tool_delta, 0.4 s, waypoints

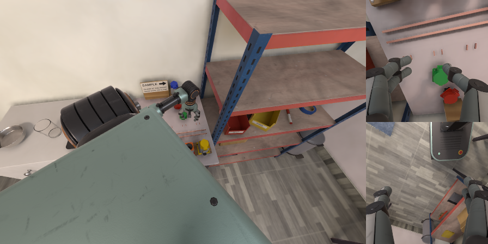R 262 696 -187, 1 100 0, -63 0 78, 126, tips 0 -75 146, 12 74 147, -12 74 147. L 40 697 479, 2 100 0, -100 2 9, 56, tips 0 37 145, 12 -36 146, -12 -36 146. Base. Head 51 57. Camera 795, 0 84 54, 100 0 0

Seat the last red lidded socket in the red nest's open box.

R500500500500500500500 L361582524498500526501t500500500i500499500m500499500 B500500500 E500500
